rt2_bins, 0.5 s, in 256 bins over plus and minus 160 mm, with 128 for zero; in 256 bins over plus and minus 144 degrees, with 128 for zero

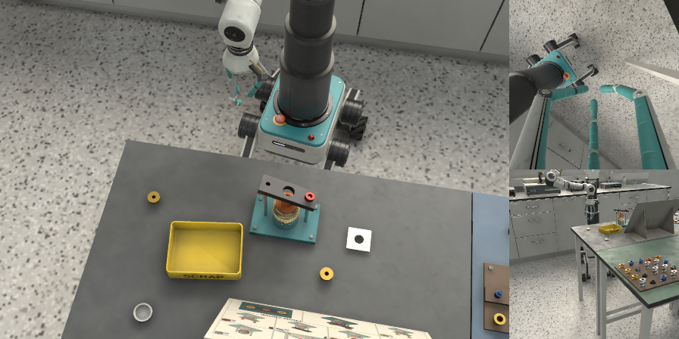R 292 -99 779, -6 -2 -100, 48 -88 -1, 26, tips 0 -20 200, 17 10 200, -17 9 199. Base. Camera 1163 254 2065, -46 -17 -87, -33 94 -1

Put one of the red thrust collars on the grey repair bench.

0 97 182 69 127 130 128 217 128 128 128 128 128 128 128 128 128 128 128 128
